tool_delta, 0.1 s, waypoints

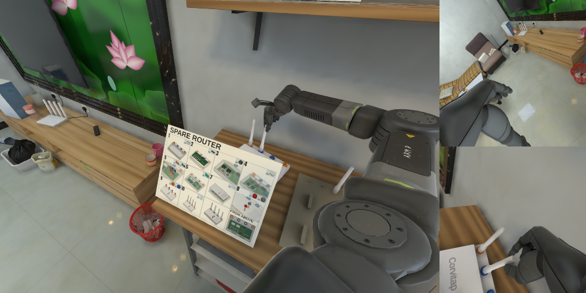R 217 461 663, 0 100 3, 0 -3 100, 6, tips 14 32 124, 16 61 125, 7 44 70, -9 40 63, -21 40 57. L -510 214 -121, 0 100 0, 76 0 -65, 96, tips 15 12 123, 21 -106 124, 4 -106 125, -13 -107 122, -28 -104 102. Base. Head -39 40. Camera 640, 1 66 75, 100 -1 0

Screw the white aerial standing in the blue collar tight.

R500500500500500500494t488506500i512495500m500500499r500500500l500500500 L500500500500500500500 B500500500 E503499
